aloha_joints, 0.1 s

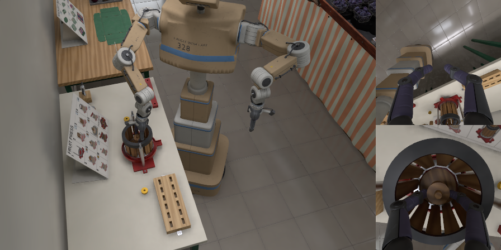R joints 83 10 -124 70 -60 -8 -62, 453 -230 127, 14 -19 -97, -80 -59 -1, 40, tips 0 -29 146, 0 28 146. L joints 114 48 -119 106 -75 12 -34, 377 353 311, 0 0 -100, 100 1 0, 24, tips 0 20 146, 0 -20 147. Torso joints 657. Base. Camera 1438 280 1537, -62 -15 -77, -24 97 1
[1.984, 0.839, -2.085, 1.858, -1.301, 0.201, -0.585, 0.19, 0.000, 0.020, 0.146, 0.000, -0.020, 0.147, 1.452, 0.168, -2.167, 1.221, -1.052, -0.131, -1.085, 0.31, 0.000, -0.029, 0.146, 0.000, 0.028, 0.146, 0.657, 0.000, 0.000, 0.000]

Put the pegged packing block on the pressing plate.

[1.984, 0.838, -2.084, 1.857, -1.301, 0.201, -0.585, 0.19, 0.000, 0.020, 0.146, 0.000, -0.020, 0.147, 1.452, 0.168, -2.168, 1.221, -1.051, -0.132, -1.086, 0.35, 0.000, -0.032, 0.146, 0.000, 0.031, 0.146, 0.657, 0.000, 0.000, 0.000]
